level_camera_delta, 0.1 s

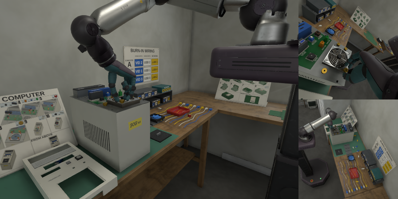R -98 143 557, -1 100 0, 73 0 69, 22, tips 15 29 125, 23 66 125, 6 65 125, -10 41 66, -21 39 60. Base. Camera 422, 0 26 97, 100 0 0

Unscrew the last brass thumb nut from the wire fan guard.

R499502500500580500501t500500500i500500500m500500500l500500500 B500500500
